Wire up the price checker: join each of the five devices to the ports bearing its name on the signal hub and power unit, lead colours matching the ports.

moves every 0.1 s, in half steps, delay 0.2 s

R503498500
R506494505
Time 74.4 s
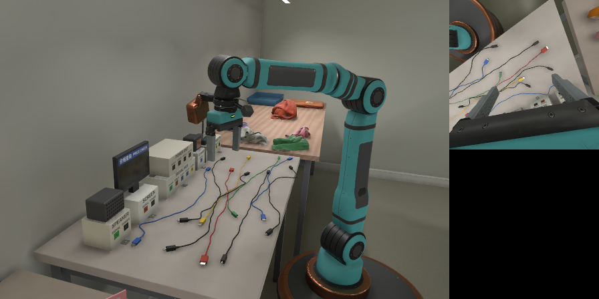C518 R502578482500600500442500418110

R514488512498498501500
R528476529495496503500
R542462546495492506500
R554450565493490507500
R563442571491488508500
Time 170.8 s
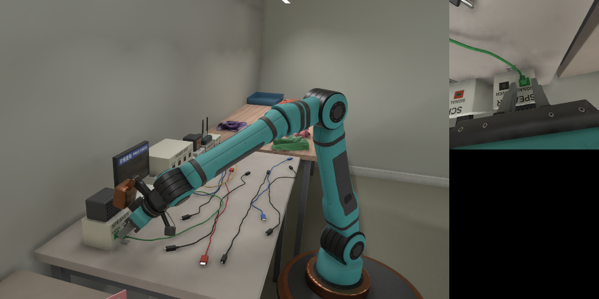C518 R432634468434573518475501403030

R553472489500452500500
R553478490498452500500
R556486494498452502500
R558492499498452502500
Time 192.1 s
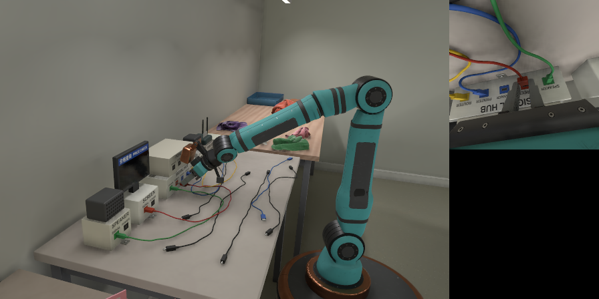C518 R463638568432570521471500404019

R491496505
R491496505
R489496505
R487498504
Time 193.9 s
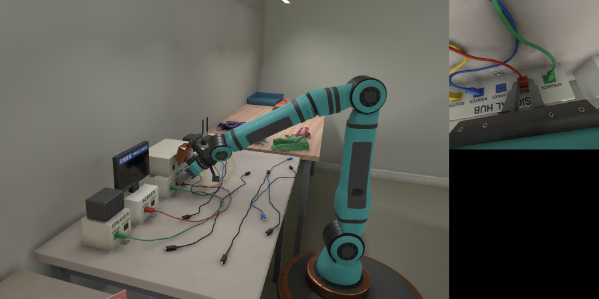C518 R459638569433571520472500404019

hold
hold
R504496501501500502510
R504496501501500502508
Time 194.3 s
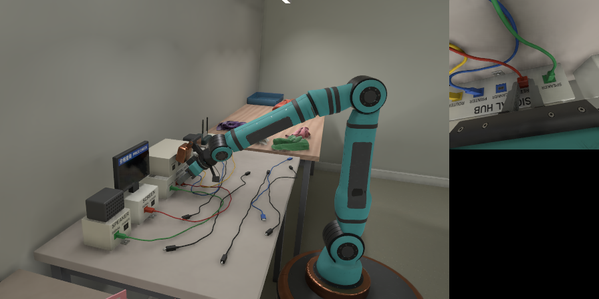C518 R459638569432571520472500404019

hold
hold
R506492498
R513484496
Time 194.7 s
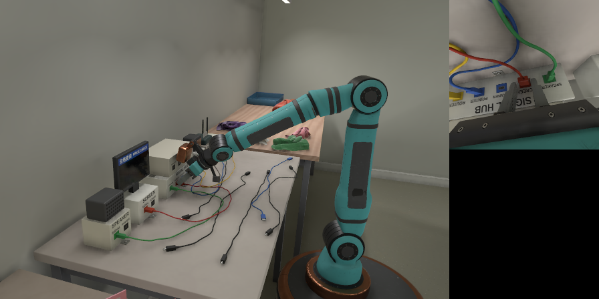C518 R459638570432570520472500404029

R531466493500506500500
R552448487500514500500
R574442495500526500500
R587450516500536500500
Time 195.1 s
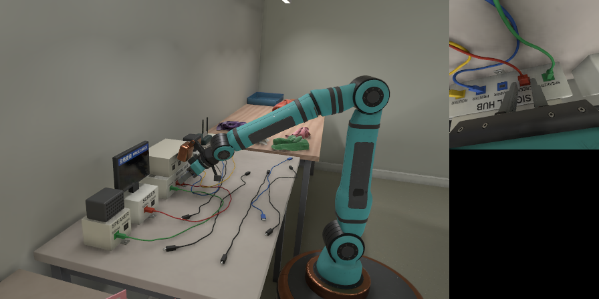C518 R461636569432570521471500404027

R593468544498542501500
R594484566500546500500
R595494579500546500500
R594498585500546500500
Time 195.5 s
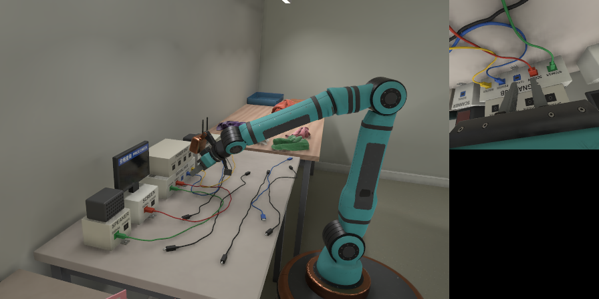C518 R475628571437570533454500411027

R597502588500546500500
R596502589499548498500
R597502588500548497500
R596502588501546499500
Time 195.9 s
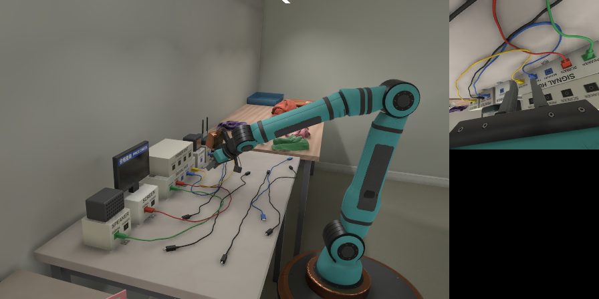C518 R491627585448570548431499427027

R596500589501546498500
R597500588501546498500
R597502588501548498500
R598502587500548500500
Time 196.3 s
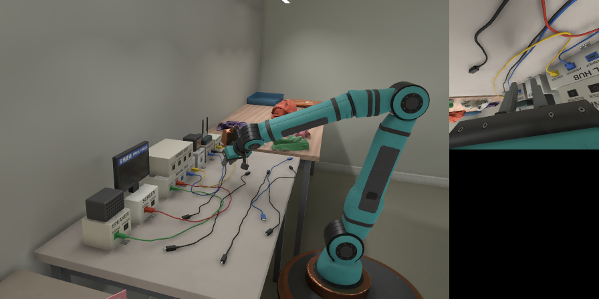C518 R508628601463571561414499449027

R596502587500548500500
R596502586501546498500
R596502586500546498500
R596502586500546498500
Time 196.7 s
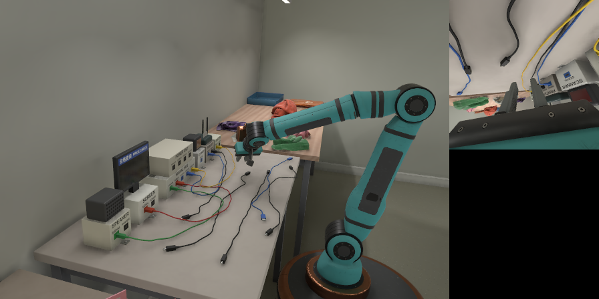C518 R525628616482571568403498475027

R597502585500546498500
R599502586500548498500
R596502585500548498500
R597500587502546498500
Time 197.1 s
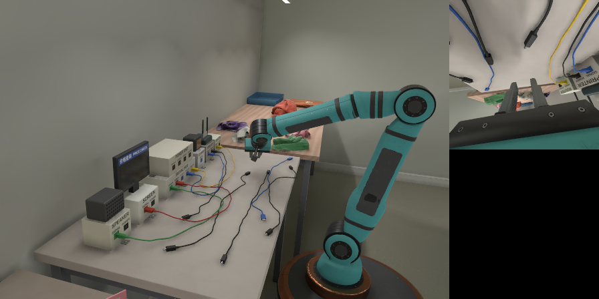C518 R541629631501571570400499503027

R596500587502546498500
R597500585502546500500
R596502585500546500500
R596502584500546500500
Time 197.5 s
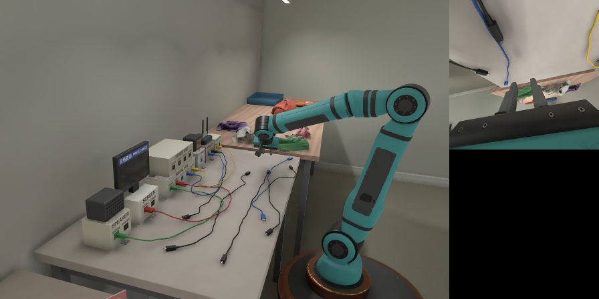C518 R558629646521571567405499530027

R589502579499544498500
R579500570501538497500
R563500554501530497500
R546500538502522499500
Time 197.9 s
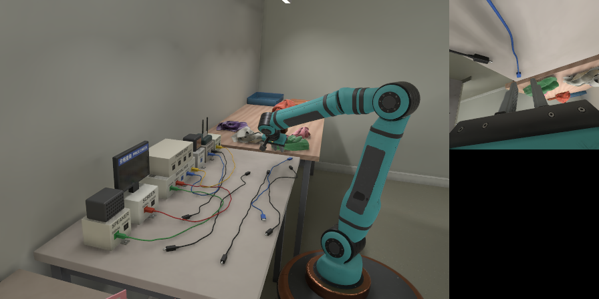C518 R575630661538572559417499555027

R526500522
R512500511500506500500
hold
R501498499
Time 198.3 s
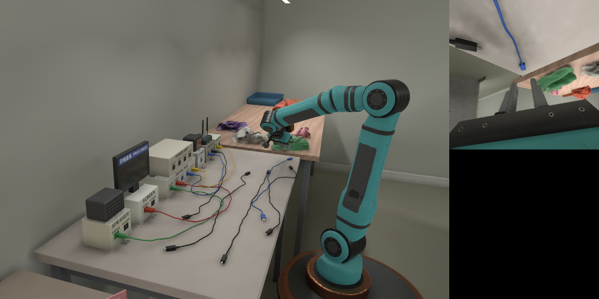C518 R584630669547571552426499567027

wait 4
R500498497
hold
hold
hold
R507508505
R515522513
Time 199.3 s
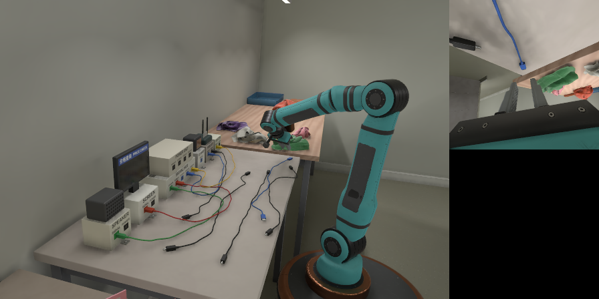C518 R584630669547571552427499568027

R526544528501500499500
R533560535
R533566532
R526558525
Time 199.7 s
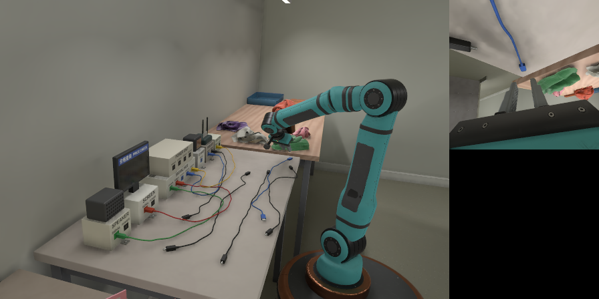C518 R586633672547571552427499568027

R516542515
R510528507
R504512502
R501504499
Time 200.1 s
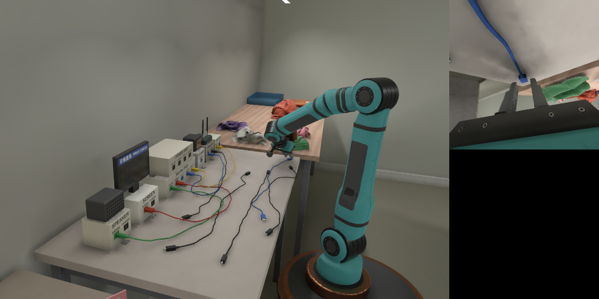C518 R591645677548571552427500568027

hold
hold
R500498497500500500473
hold
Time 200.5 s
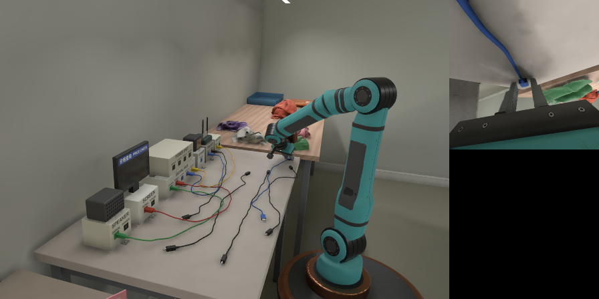C518 R591646677548571552427499568027

hold
R501498499
R501496499
R501488499
R500472497500498500500
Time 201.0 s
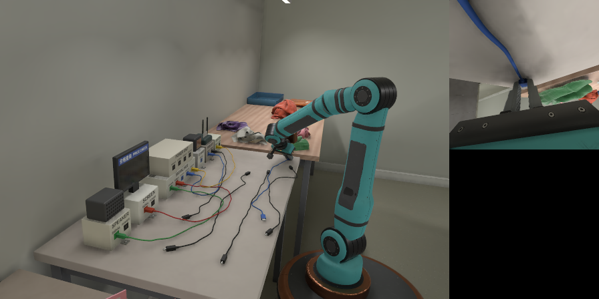C518 R591646677548571552427500568015

R497446497500490500500
R496422496500482500500
R492406494500470500500
R488406492500462500500
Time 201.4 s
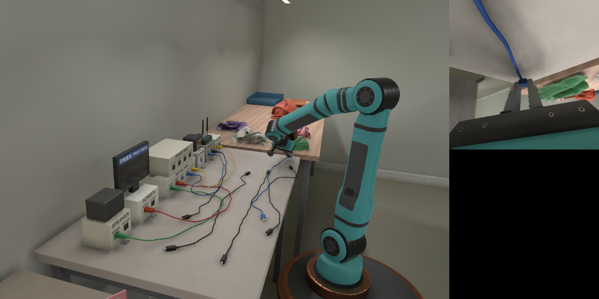C518 R591641677546571553424500565015

R475420487502456499500
R461440481503454501500
R442466471501454502500
R427484464501454502500
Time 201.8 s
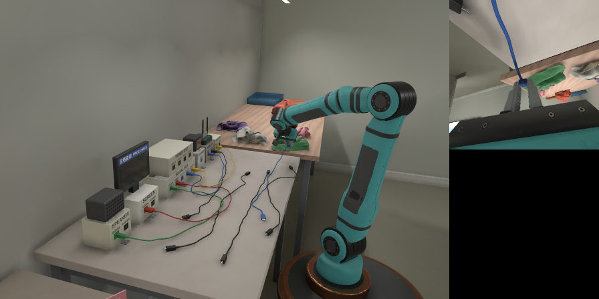C518 R588626676533571563411500547015

R417498458500456500500
R410506455500456500500
R408510455500454500500
R409512455498454502500
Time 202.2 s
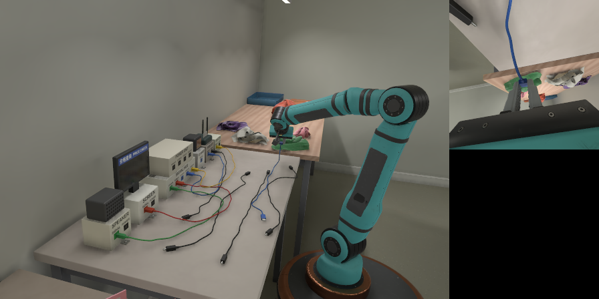C518 R575623670515570570402500521015

R409512453498454502500
R406512453498454502500
R408512453500454502500
R408510454500454502500
